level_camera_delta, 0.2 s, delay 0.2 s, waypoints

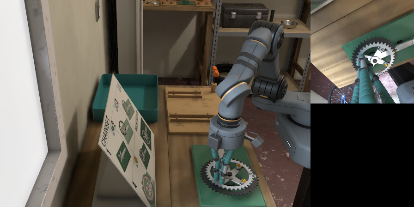R 213 728 833, 0 100 -1, -31 1 95, 7. Base. Camera 799, 1 49 87, 100 -2 0

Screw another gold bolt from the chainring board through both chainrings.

R499500500500599499493 B500499500
